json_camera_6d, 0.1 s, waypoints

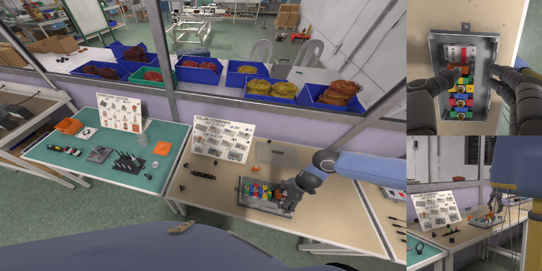R 436 344 749, 1 65 76, -26 74 -63, 52, tips 0 -37 176, 15 37 178, -15 37 178. Base. Camera 906, -1 -64 -77
{"arm": {"position": [0.436, 0.344, 0.749], "rotation": [0.966, 0.193, -0.172, -0.259, 0.736, -0.626], "gripper": 0.052, "thumb": [0.000, -0.037, 0.176], "index": [0.015, 0.037, 0.178], "middle": [-0.015, 0.037, 0.178]}, "base": [0.000, 0.000, 0.000]}

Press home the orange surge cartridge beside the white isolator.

{"arm": {"position": [0.435, 0.357, 0.759], "rotation": [0.968, 0.189, -0.168, -0.252, 0.735, -0.629], "gripper": 0.051, "thumb": [0.000, -0.038, 0.177], "index": [0.015, 0.037, 0.178], "middle": [-0.015, 0.037, 0.179]}, "base": [0.000, 0.000, 0.000]}
